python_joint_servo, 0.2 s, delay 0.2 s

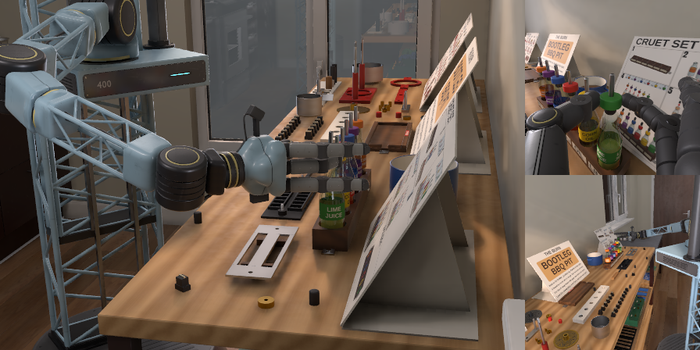R joints 47 96 76 69 6 63 -16, 880 74 174, 8 100 -1, 100 -8 0, 27, tips 0 -28 175, 30 100 175, 0 22 177, -30 103 173. Torso joints 602. Base. Camera 1930 -724 546, -81 51 -30, 54 84 -3
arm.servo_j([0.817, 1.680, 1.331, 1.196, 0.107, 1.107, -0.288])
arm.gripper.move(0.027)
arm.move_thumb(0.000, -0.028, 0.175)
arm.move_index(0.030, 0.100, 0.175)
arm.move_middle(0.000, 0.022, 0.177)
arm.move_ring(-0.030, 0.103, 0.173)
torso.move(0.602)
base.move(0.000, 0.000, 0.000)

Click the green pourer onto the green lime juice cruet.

arm.servo_j([0.812, 1.684, 1.330, 1.193, 0.107, 1.105, -0.291])
arm.gripper.move(0.012)
arm.move_thumb(0.000, -0.020, 0.173)
arm.move_index(0.030, 0.099, 0.175)
arm.move_middle(0.000, 0.010, 0.173)
arm.move_ring(-0.030, 0.109, 0.170)
